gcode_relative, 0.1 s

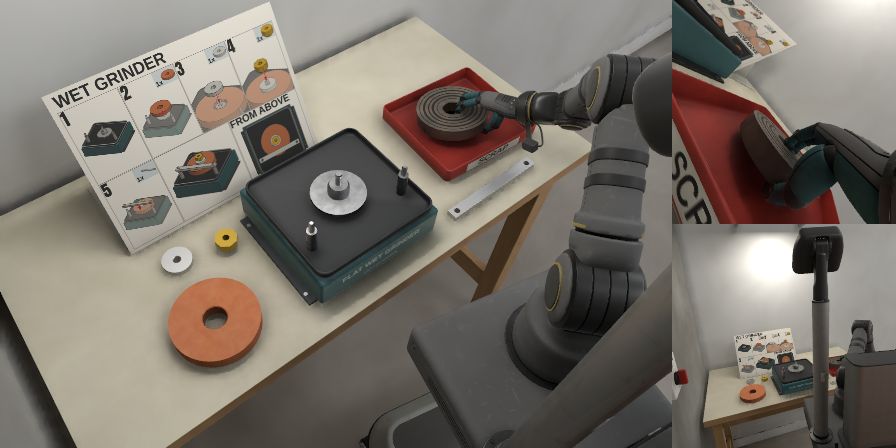R 545 -166 31, 37 22 -90, 78 45 43, 41, tips 13 16 103, 19 70 105, 6 70 105. Base. Camera -126 464 881, 52 -25 -81, -42 -91 2

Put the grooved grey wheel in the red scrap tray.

G91 G1 X0.0 Y0.2 Z-1.9 A-0.2 B0.6 C0.0 S26.8
M100 (thumb) -2.0 -14.2 6.0
M100 (index) 1.5 8.7 2.3
M100 (middle) 0.4 8.7 3.7
